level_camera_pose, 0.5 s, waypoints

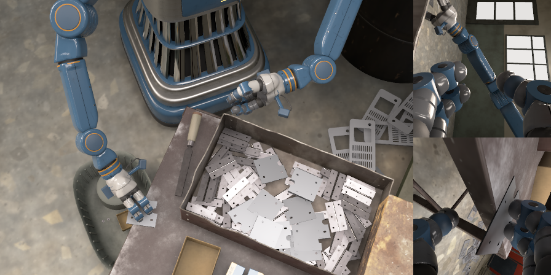R -175 1423 418, 52 57 -64, 36 -82 -44, 51, tips 0 -37 116, 15 36 117, -15 36 118. L 82 1211 633, -93 7 -36, -4 -100 -8, 30, tips 0 27 116, 15 -25 117, -15 -25 117. Camera 1409, 0 92 40, 100 0 0
R456856354552557436536418456051t500500500i500500500m500500500 L520803408407507464496400492030t500500500i500500500m500500500

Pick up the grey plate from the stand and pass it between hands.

R456853355551558437537418455046t500499500i499495500m499495499 L520803408407508464495401491030
